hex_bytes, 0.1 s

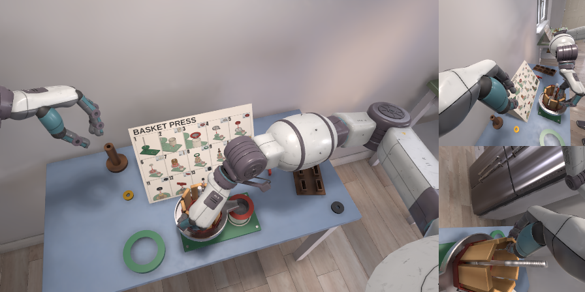R -58 797 298, -44 88 18, -47 -5 -88, 5, tips 21 45 153, 30 69 155, 6 70 155. L -288 555 400, 33 94 -11, -52 8 -85, 16, tips 22 -40 153, 30 -76 155, 6 -76 154. Base. Camera 1018, 2 83 56, 100 -3 0

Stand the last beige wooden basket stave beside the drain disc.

8147FA820800800800FFF800800800800800800800800800800800800800800800DC1800800800800800800800800800800800800
